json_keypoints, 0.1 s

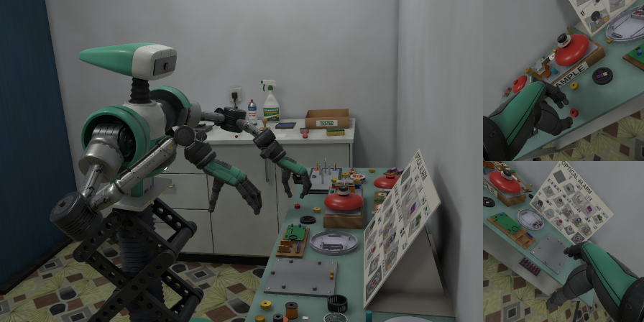R 430 -361 193, 1 0 -100, 100 9 0, 96, tips 15 -12 123, 21 106 124, 4 106 125, -13 107 122, -28 104 102. L 526 127 51, 0 -1 -100, -100 1 0, 26, tips 15 -27 124, 23 -67 125, 6 -67 125, -10 -40 66, -22 -39 60. Base. Camera 731 -1489 648, -23 93 -28, 97 22 -7
{"right": {"points": [429.6, -360.4, 312.9, 372.5, -366.2, 192.6, 488.0, -355.7, 193.2], "thumb": [15.0, -12.1, 123.0], "index": [21.1, 105.7, 124.2], "middle": [4.0, 106.4, 125.3], "ring": [-12.5, 106.8, 121.6], "little": [-28.2, 104.4, 102.2]}, "left": {"points": [526.5, 127.3, 170.7, 503.5, 126.6, 50.7, 549.3, 126.4, 50.6], "thumb": [15.0, -26.6, 124.3], "index": [23.2, -67.4, 125.1], "middle": [6.3, -67.3, 124.9], "ring": [-9.6, -40.1, 65.9], "little": [-21.5, -39.1, 59.8]}, "base": [0.0, 0.0, 0.000]}

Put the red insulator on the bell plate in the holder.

{"right": {"points": [430.0, -360.3, 312.7, 372.8, -366.2, 192.5, 488.3, -355.6, 192.9], "thumb": [14.9, -12.0, 123.1], "index": [21.1, 105.6, 124.3], "middle": [3.9, 106.3, 125.3], "ring": [-12.6, 106.7, 121.6], "little": [-28.2, 104.3, 102.2]}, "left": {"points": [529.6, 126.4, 147.5, 506.9, 125.7, 27.5, 552.2, 125.5, 27.5], "thumb": [15.2, -26.9, 124.5], "index": [23.0, -67.5, 124.5], "middle": [6.3, -67.4, 124.9], "little": [-21.4, -39.1, 59.9]}}
